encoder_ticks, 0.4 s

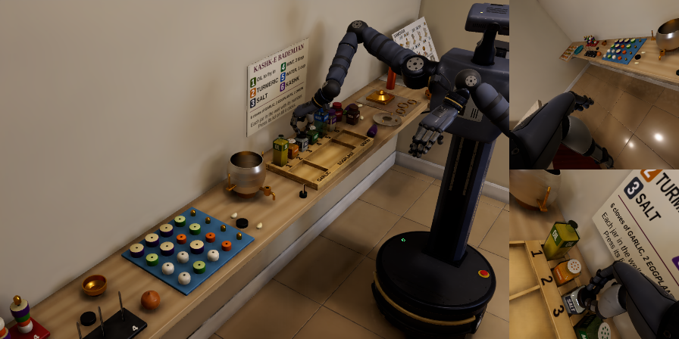R joints 55 114 -84 126 -138 61 -88, 294 -584 116, -8 -6 -99, 53 -85 1, 13, tips 15 31 125, 24 60 125, 6 60 125, -10 40 66, -22 39 59. L joints 86 18 -54 99 60 -102 45, 545 15 366, 0 0 -100, -93 37 0, 96, tips 15 12 123, 21 -106 124, 4 -106 125, -13 -107 122, -28 -104 102. Torso joints 674. Base. Camera 2028 465 1192, -68 -51 -53, -60 80 1
2671,3347,1096,3478,483,2741,1042,13,15,31,125,24,60,125,6,60,125,-10,40,66,-22,39,59,3025,2255,1437,3170,2731,892,2559,96,15,12,123,21,-106,124,4,-106,125,-13,-107,122,-28,-104,102,674,0,0,2048

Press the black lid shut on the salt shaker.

2668,3343,1095,3475,480,2744,1042,15,16,33,125,24,64,127,6,60,125,-10,40,66,-21,39,59,3026,2253,1436,3168,2731,892,2559,96,15,12,123,21,-106,124,4,-106,125,-13,-107,122,-28,-104,102,674,0,0,2048
